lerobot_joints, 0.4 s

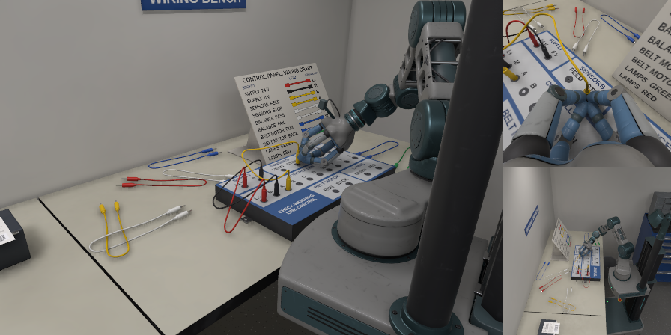R joints 111 -47 42 109 -55 23 60, 382 -335 889, 64 42 -65, 6 -86 -50, 4, tips 0 -14 156, 13 0 155, 0 9 153, -8 0 153. Torso joints 580. Base. Camera -93 601 1317, 53 -75 -41, -82 -58 0
{"j1.pos": 110.7, "j2.pos": -47.4, "j3.pos": 41.8, "j4.pos": 109.3, "j5.pos": -55.4, "j6.pos": 23.0, "j7.pos": 60.4, "grip.pos": 3, "thumb_x.pos": 0.0, "thumb_y.pos": -14.1, "thumb_z.pos": 155.5, "index_x.pos": 13.1, "index_y.pos": 0.0, "index_z.pos": 155.3, "middle_x.pos": 0.0, "middle_y.pos": 9.2, "middle_z.pos": 153.0, "ring_x.pos": -7.7, "ring_y.pos": 0.0, "ring_z.pos": 152.6, "t1.pos": 580.0, "forward.pos": 0.0, "left.pos": 0.0, "turn_left.pos": 0.0}

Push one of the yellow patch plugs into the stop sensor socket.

{"j1.pos": 110.6, "j2.pos": -47.5, "j3.pos": 40.8, "j4.pos": 109.7, "j5.pos": -55.1, "j6.pos": 23.5, "j7.pos": 61.0, "grip.pos": 0, "thumb_x.pos": 0.0, "thumb_y.pos": 7.9, "thumb_z.pos": 140.5, "index_x.pos": -19.0, "index_y.pos": 0.0, "index_z.pos": 130.3, "middle_x.pos": 0.0, "middle_y.pos": -17.8, "middle_z.pos": 132.0, "ring_x.pos": 18.4, "ring_y.pos": 0.0, "ring_z.pos": 131.6, "t1.pos": 579.9, "forward.pos": 0.0, "left.pos": 0.0, "turn_left.pos": 0.0}
